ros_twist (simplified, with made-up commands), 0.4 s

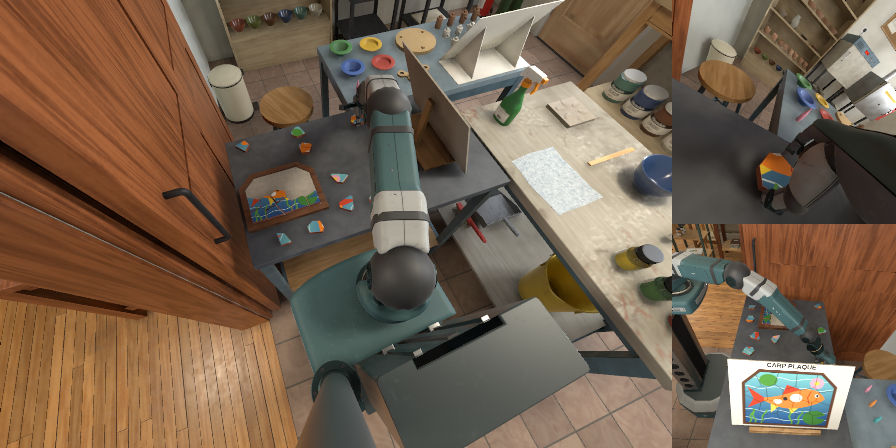R 761 -279 22, 0 0 -100, 92 -38 0, 31, tips 15 15 124, 15 77 125, 6 43 69. Base. Camera -3 148 817, 40 -17 -90, -40 -92 0

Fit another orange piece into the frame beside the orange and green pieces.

twist: {linear: {x: -0.079, y: 0.122, z: 0.077}, angular: {x: 0.09, y: 0.04, z: 0.04}}
gripper: {position: 0.016}
thumb: {thumb_x: 0.000, thumb_y: 0.000, thumb_z: 0.000}
index: {index_x: 0.000, index_y: 0.000, index_z: 0.000}
middle: {middle_x: 0.000, middle_y: 0.000, middle_z: 0.000}
cmd_vel: {linear: {x: 0.000, y: 0.000}, angular: {z: 0.000}}
